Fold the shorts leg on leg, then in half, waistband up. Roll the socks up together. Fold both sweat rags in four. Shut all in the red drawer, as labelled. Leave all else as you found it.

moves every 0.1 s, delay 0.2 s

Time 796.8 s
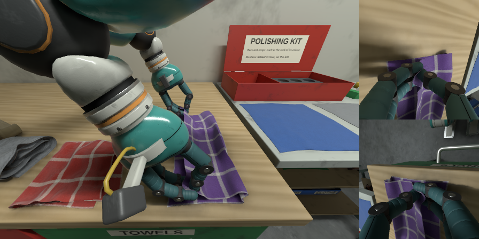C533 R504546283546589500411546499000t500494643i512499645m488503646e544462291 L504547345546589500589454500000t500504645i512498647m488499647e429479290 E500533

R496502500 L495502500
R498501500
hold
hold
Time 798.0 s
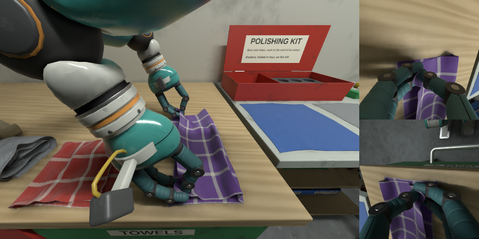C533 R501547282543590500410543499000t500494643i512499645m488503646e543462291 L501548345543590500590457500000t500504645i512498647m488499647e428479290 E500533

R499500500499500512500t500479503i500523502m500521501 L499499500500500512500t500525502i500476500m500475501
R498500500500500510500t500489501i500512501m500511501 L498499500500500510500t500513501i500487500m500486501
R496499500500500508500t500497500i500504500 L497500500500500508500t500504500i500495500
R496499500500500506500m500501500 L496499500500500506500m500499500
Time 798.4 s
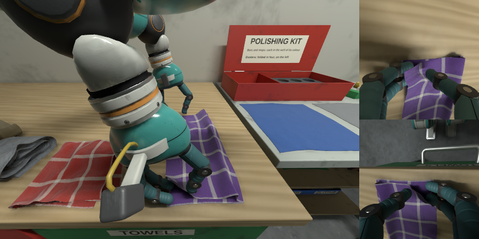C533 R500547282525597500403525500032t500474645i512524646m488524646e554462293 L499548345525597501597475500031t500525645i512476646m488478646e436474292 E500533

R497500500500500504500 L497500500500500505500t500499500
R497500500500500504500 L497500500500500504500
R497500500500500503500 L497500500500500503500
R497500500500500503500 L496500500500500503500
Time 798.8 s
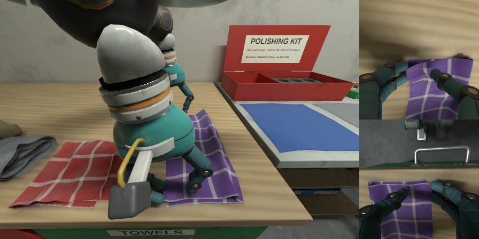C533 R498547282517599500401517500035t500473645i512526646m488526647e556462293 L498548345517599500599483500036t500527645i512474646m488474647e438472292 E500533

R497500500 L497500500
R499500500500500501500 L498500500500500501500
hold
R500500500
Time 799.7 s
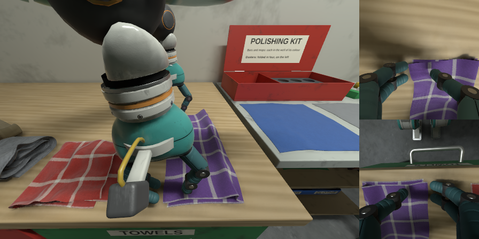C533 R497546282513599500401513499035t500473645i512526646m488526646e558462293 L496548345513599500599487500035t500527645i512474646m488474647e439472292 E500533

R501483504500488499500 L496482499500490499500
R504487505500485498500 L494485498500488498500
R508491507501484498500 L492489498501487498500
R513493508502484498500 L490492497501487498500
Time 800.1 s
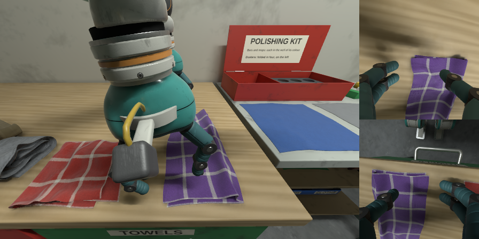C534 R496540278513599502402513483067t500457645i512542646m488542647e558459287 L493541339513599502598487513068t500543645i512458646m488458647e434469286 E500533

R516494509502483498500e511488499 L490493496501487497500
R518495510501483498500 L489494495501486497500
R519496510501484498500 L488494495501486498500
R520496511501484497500 L488495495501486498500
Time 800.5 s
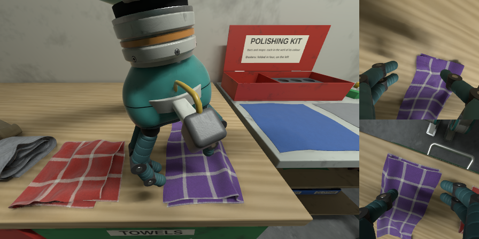C533 R503535288515599508410517461069t500456645i512542646m488543646e563453292 L491536343516598507593483531069t500544645i512458646m488458647e427463292 E500533

R520496512502484497500 L489496494501486497500
R519497513502484498500 L489497493501486497500
R517498514501484498500 L490497493501487498500
R514499514501483497500 L493498493501487498500
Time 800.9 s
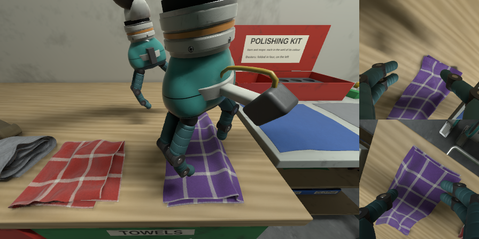C533 R512533293516598514422521440069t500456645i512542646m488543646e570450291 L486534341518598512584479550069t500544645i512458646m488458647e418461290 E500533

R511499514502483497500 L495499493501486497500
R507500514502484498500 L496499494502486497500
R503500514502484499500 L498500493502486498500e494493497
R501501515504484500500 L500500493503486498500
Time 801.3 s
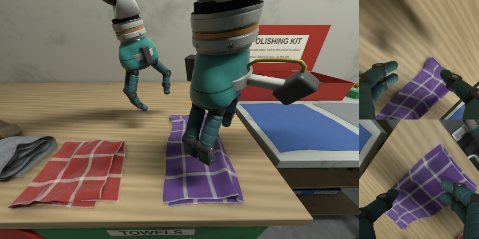C533 R517533299515597520441525423069t500456645i512542646m488543646e576448290 L483533338519597517571475566069t500544645i512458646m488458647e412459287 E500533

R500501517504484500500 L501501493503486497500
R500502517504484500500 L501503492503486497500
R500502518504484500500 L501503492503486498500
R500503519504484500500e506498498 L501503491503486498500
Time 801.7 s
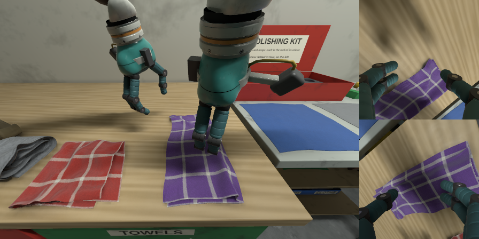C533 R518533306510596528461529413069t500456645i512542646m488543646e579447289 L483533335518595525555469578069t500544645i512458646m488457647e409457286 E500533

R500503520505484500500 L502503491503485497500
R500503521505484500500 L503504491503485497500
R500504522504484500500 L503505490504486497500
R500505523504484501500 L504506490504486498500
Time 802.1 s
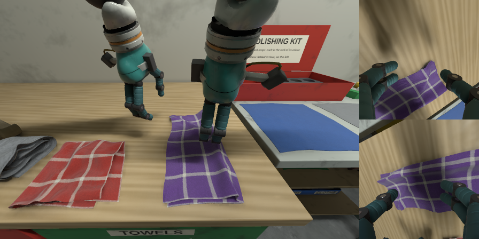C533 R517534315503593536483536408069t500456645i512542646m488543646e582447288 L483534331515593533535464586069t500544645i512458646m488457647e408457286 E500533

R499505522504484501500 L505506491503486498500
R499504518503487500500 L505506492502488498500
R500503514503491500500 L503504494502492498500
R500502508502495500500 L502502497501496499500
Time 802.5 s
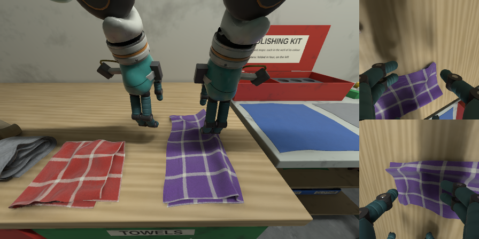C533 R517536324493591540505540409069t500456645i512542646m488543646e585449287 L485537327510591540516459590069t500544645i512458646m488457647e409460286 E500533

hold
hold
hold
hold
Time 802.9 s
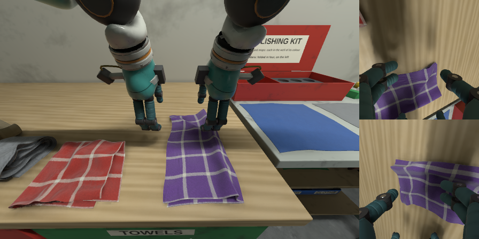C533 R517537327491591542511542410069t500456645i512542646m488543646e586450287 L486538326509590542510458590069t500544645i512458646m488457647e411462287 E500533

hold
R499500499
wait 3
B497499500
B487498500
B474495500
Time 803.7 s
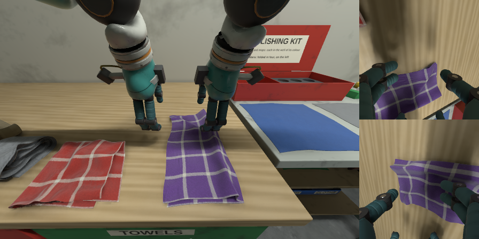C533 R517537327491591542511542410069t500456645i512542646m488543646e586450287 L486538326509590542510458590069t500544645i512458646m488457647e411462287 E500533

B461493500
B451491500
B444490500
B440489500
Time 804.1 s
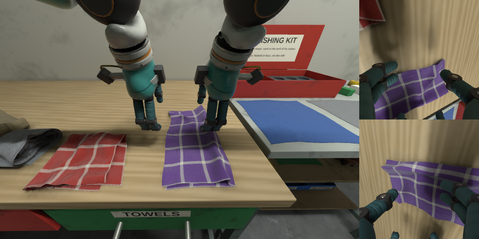C533 R519541321491591541512542410069t500456645i512542646m488543646e589454281 L488542319509591541510458590069t500544645i512458646m488457647e414466279 E500533

B440489500
B443490500
B450492500
B460493500
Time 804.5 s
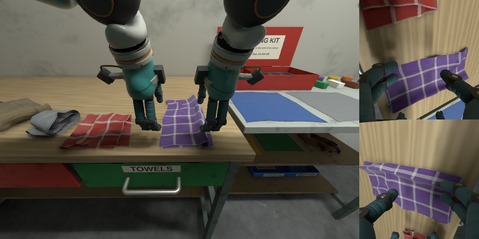C533 R518542318491591541511542410069t500456645i512542646m488543646e587454279 L487542317509590542510458590069t500544645i512458646m488457647e412467278 E500533

B472495500
B486497500
hold
hold
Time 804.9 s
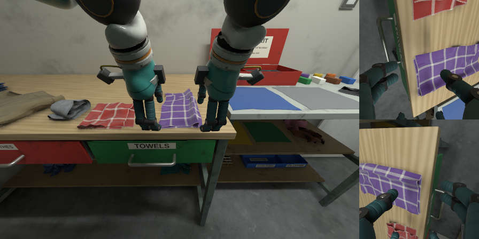C533 R516541321491590542511543410069t500456645i512542646m488543646e585454282 L485542320509590542510457590069t500544645i512458646m488457647e410466281 E500533

L499501502
hold
hold
hold
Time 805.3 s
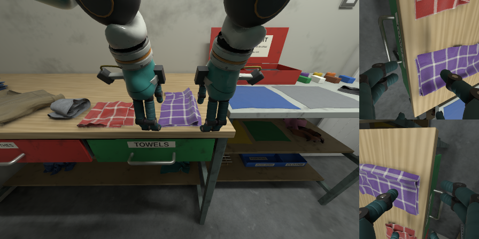C533 R519541324491591541511542410069t500456645i512542646m488543646e588453283 L487541323509591541511458590069t500544645i512458646m488457647e412465283 E500533

hold
hold
hold
hold
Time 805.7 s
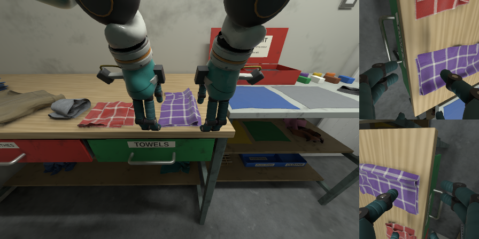C533 R519541324491591542511542410069t500456645i512542646m488543646e588453284 L487541323509590542511458590069t500544645i512458646m488457647e412466284 E500533

R500502502 L500503502
R499506505 L500506504
R498509507500499500500 L501509505500501500500
R498511508500498501500 L501511506
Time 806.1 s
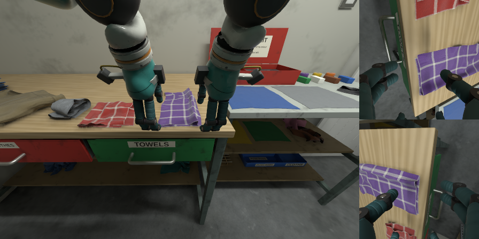C533 R519541324491591542511542410069t500456645i512542646m488543646e588453284 L488542323509590542511457590069t500544645i512458646m488457647e412466284 E500533

R498512507 L501513506500501500500
R498512506500499500500 L502513506500501500500
R498512505501499500500 L502513505500502499500
R498513504501499501500 L501514504
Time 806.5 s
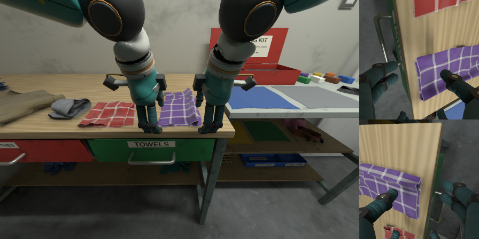C533 R518545327490591541512542410069t500456645i512542646m488543646e586457285 L488546326510590541512458590069t500544645i512458646m488457647e414469284 E500533

R498514503500499501500 L502514502
R498513502 L502513501
R498513501 L502514501
R497513501 L502513501
